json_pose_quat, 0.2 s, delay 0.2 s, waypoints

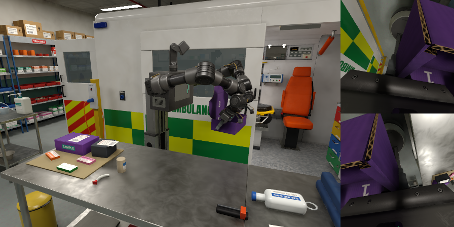R 470 -115 175, -52 0 -85, 0 -100 0, 10. L 471 115 174, -52 1 -86, 0 -100 -1, 9. Base. Camera 896 -1263 586, -55 79 -26, 82 57 -1
{"right": {"position": [0.470, -0.115, 0.175], "rotation": [0.000, -0.962, 0.002, 0.272], "gripper": 0.010}, "left": {"position": [0.471, 0.115, 0.174], "rotation": [0.003, -0.963, 0.001, 0.269], "gripper": 0.009}, "base": [0.000, 0.000, 0.000]}

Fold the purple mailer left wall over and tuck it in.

{"right": {"position": [0.470, -0.116, 0.177], "rotation": [0.002, -0.963, 0.003, 0.270], "gripper": 0.009}, "left": {"position": [0.469, 0.114, 0.174], "rotation": [0.005, -0.963, 0.000, 0.270], "gripper": 0.008}, "base": [0.000, 0.000, -0.223]}
